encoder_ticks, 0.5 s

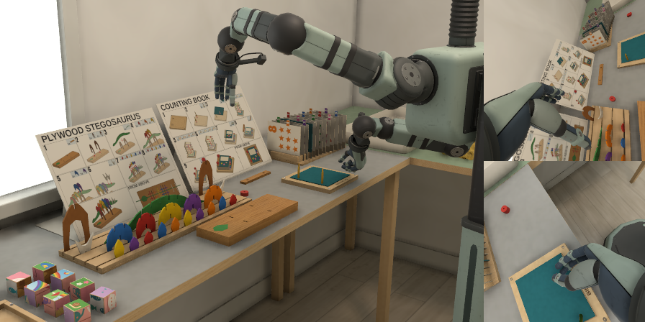R joints 26 13 129 102 20 102 40, 497 -64 66, 87 9 -48, -36 -55 -75, 7, tips 13 30 104, 20 49 105, 5 49 105, -8 34 53. L joints 148 61 36 92 49 -22 -79, 530 372 325, 0 0 -100, -91 41 1, 81, tips 13 10 103, 18 -89 104, 3 -89 105, -11 -90 102. Torso joints 748. Base. Camera -914 1408 694, 76 -57 -30, -60 -80 0
2344,2196,3521,3214,2273,3212,2506,7,13,30,104,20,49,105,5,49,105,-8,34,53,3730,2737,2462,3097,2611,1796,1154,81,13,10,103,18,-89,104,3,-89,105,-11,-90,102,748,0,0,2048

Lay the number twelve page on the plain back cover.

2475,2291,3472,3147,2354,3134,2409,7,12,29,104,20,50,106,5,49,105,-8,33,54,3731,2738,2462,3098,2612,1796,1154,81,13,10,103,18,-89,104,3,-89,105,-11,-90,102,748,0,0,2048
